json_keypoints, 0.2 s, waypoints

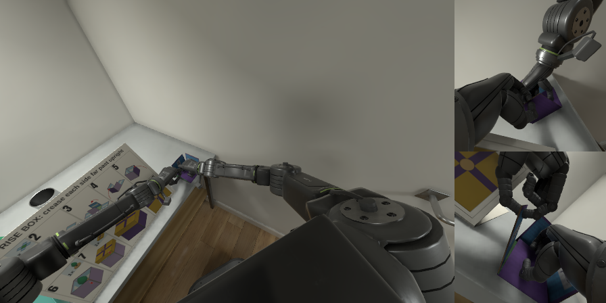R 601 -30 14, 33 26 -91, 72 55 42, 12, tips 14 22 91, 14 56 92, 5 36 62, -8 34 56, -18 33 50. L 552 3 65, 27 -33 -91, -64 65 -42, 0, tips 14 -32 91, 16 -42 92, 5 -38 53, -8 -36 48, -18 -35 43. Base. Head -26 49. Camera 124 -34 665, 59 -29 -75, -44 -90 0
{"right": {"points": [561.0, -60.8, 122.6, 589.6, -38.5, 7.2, 612.5, -21.0, 20.6], "thumb": [14.1, 21.9, 90.9], "index": [14.3, 56.0, 92.0], "middle": [5.1, 36.5, 62.2], "ring": [-8.2, 34.0, 55.6], "little": [-18.0, 32.9, 49.9]}, "left": {"points": [519.4, 42.1, 173.6, 545.2, 9.5, 60.6, 558.0, -3.4, 69.0], "thumb": [14.4, -32.3, 90.5], "index": [16.3, -41.9, 91.9], "middle": [5.0, -38.0, 52.8], "ring": [-8.1, -35.6, 47.5], "little": [-18.4, -35.2, 42.6]}, "base": [0.0, 0.0, 0.000], "head": [-0.451, 0.849]}

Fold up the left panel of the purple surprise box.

{"right": {"points": [548.0, -70.8, 139.3, 596.0, -34.1, 34.2, 617.1, -17.9, 54.9], "thumb": [13.2, 19.3, 91.6], "index": [14.9, 55.9, 91.4], "middle": [4.7, 36.8, 61.5], "ring": [-8.2, 34.1, 55.8], "little": [-17.6, 32.9, 49.2]}, "left": {"points": [519.7, 42.0, 173.3, 545.4, 9.4, 60.2, 558.2, -3.5, 68.6], "thumb": [18.7, -53.5, 74.1], "index": [21.3, -21.6, 72.5], "middle": [5.0, -37.6, 53.1], "ring": [-8.2, -35.7, 47.4], "little": [-18.2, -35.2, 42.5]}, "base": [0.0, 0.1, 0.000], "head": [-0.449, 0.848]}
